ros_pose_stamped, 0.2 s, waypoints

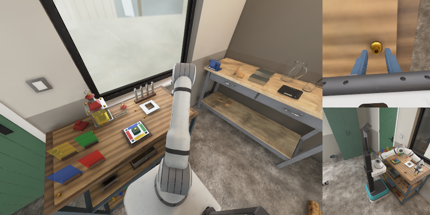R 539 -430 64, 0 0 -100, 5 -100 0, 34. Base. Camera -8 105 707, 60 -39 -70, -55 -83 0
pose: {position: {x: 0.5386, y: -0.4302, z: 0.0635}, orientation: {x: 1.000, y: 0.025, z: -0.002, w: 0.002}}
gripper: {position: 0.0339}
base: {forward: 0.0000, left: 0.0000, turn_left: 0.000}

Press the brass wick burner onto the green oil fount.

pose: {position: {x: 0.5392, y: -0.4300, z: 0.0522}, orientation: {x: 1.000, y: 0.025, z: -0.001, w: 0.002}}
base: {forward: -0.0002, left: -0.0001, turn_left: -0.001}
